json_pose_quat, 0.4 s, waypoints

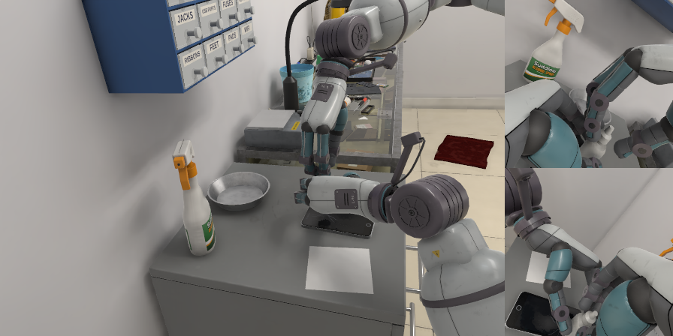R 650 -103 100, 1 -1 -100, 31 95 0, 21, tips 21 37 153, 34 78 154, 9 79 155. L 650 -92 57, 31 -85 -43, -94 -35 1, 23, tips 22 -37 153, 29 -80 154, 6 -79 154. Camera 529 572 468, 34 -81 -47, -94 -33 -11
{"right": {"position": [0.650, -0.103, 0.100], "rotation": [0.004, 0.158, 0.987, -0.003], "gripper": 0.021, "thumb": [0.021, 0.037, 0.153], "index": [0.034, 0.078, 0.154], "middle": [0.009, 0.079, 0.155]}, "left": {"position": [0.650, -0.092, 0.057], "rotation": [0.309, 0.695, -0.482, 0.435], "gripper": 0.023, "thumb": [0.022, -0.037, 0.153], "index": [0.029, -0.080, 0.154], "middle": [0.006, -0.079, 0.154]}}

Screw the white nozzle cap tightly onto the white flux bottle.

{"right": {"position": [0.651, -0.103, 0.098], "rotation": [-0.002, -0.029, 1.000, 0.000], "gripper": 0.012, "thumb": [0.021, 0.043, 0.153], "index": [0.034, 0.071, 0.155], "middle": [0.009, 0.078, 0.155]}, "left": {"gripper": 0.008, "thumb": [0.027, -0.069, 0.141], "index": [0.029, -0.059, 0.147], "middle": [0.006, -0.069, 0.150]}}
